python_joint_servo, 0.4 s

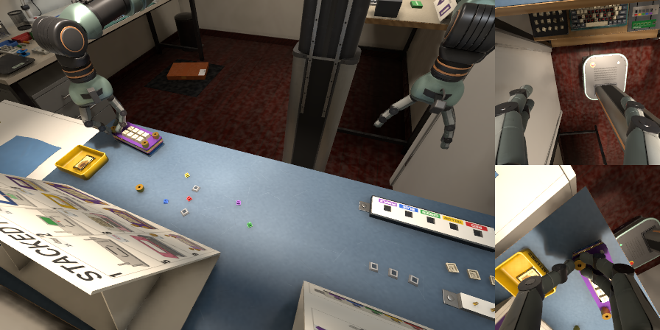R joints -2 39 84 39 -84 -152, 403 -478 48, 0 0 -100, -85 52 0, 6, tips 0 -12 145, 12 11 146, -12 11 146. L joints -46 12 132 9 -85 90, 172 263 62, -1 -1 -100, -13 -99 1, 126, tips 0 75 145, 12 -74 147, -12 -74 147. Torso joints 902. Base. Camera 749 74 471, -61 -27 -75, -37 93 -3
right.servo_j([-0.029, 0.677, 1.466, 0.681, -1.458, -2.655])
right.gripper.move(0.006)
right.move_thumb(0.000, -0.012, 0.145)
right.move_index(0.012, 0.011, 0.146)
right.move_middle(-0.012, 0.011, 0.146)
left.servo_j([-0.806, 0.206, 2.302, 0.151, -1.492, 1.576])
left.gripper.move(0.126)
left.move_thumb(0.000, 0.075, 0.145)
left.move_index(0.012, -0.074, 0.147)
left.move_middle(-0.012, -0.074, 0.147)
torso.move(0.902)
base.move(0.000, 0.000, 0.000)

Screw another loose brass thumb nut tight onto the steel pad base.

right.servo_j([-0.036, 0.686, 1.467, 0.692, -1.453, -1.779])
right.gripper.move(0.000)
right.move_thumb(0.000, 0.001, 0.139)
right.move_index(0.012, 0.000, 0.142)
right.move_middle(-0.012, -0.001, 0.142)
left.servo_j([-0.806, 0.205, 2.302, 0.149, -1.492, 1.575])
